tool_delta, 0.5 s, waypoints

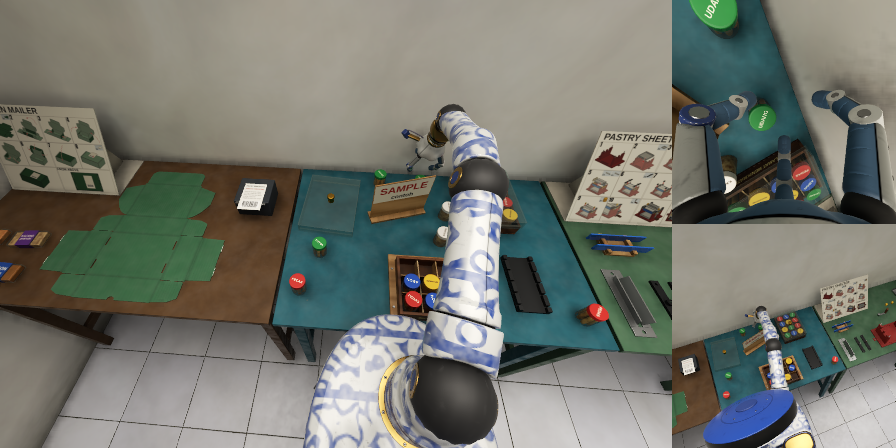R 297 678 754, -4 93 37, 83 -18 53, 71, tips 0 -43 146, 38 22 147, -37 22 147. Base. Camera 795, 0 81 58, 100 0 0

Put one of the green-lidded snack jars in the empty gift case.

R468494543497500501501i500500500m500501500 B500500500
